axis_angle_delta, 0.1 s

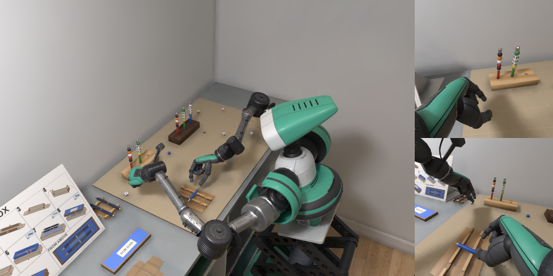R 433 194 67, 2 58 -81, 99 9 9, 12, tips 15 28 124, 15 67 125, 6 44 75, -10 40 66, -22 39 59. L 606 319 89, 11 -46 -88, -97 -25 1, 12, tips 15 -28 124, 15 -66 126, 6 -44 74, -10 -40 66, -21 -39 60. Base. Camera -165 1137 1092, 41 -70 -58, -86 -51 1

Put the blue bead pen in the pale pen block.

right position: -1.5 0.3 -0.3; rotation: 0.58 0.61 -0.53 5.7; gripper: 1.2; thumb: 0.0 0.0 0.0; index: 0.0 0.0 0.0; middle: 0.0 0.0 -0.1; ring: 0.0 0.0 0.0; little: 0.0 0.0 0.0
left position: 0.0 0.0 0.0; gripper: 1.2; thumb: 0.0 0.0 0.0; index: 0.0 0.0 0.0; middle: 0.0 0.0 0.0; ring: 0.0 0.0 0.0; little: 0.0 0.0 0.0
base: 0.0 0.0 0.0
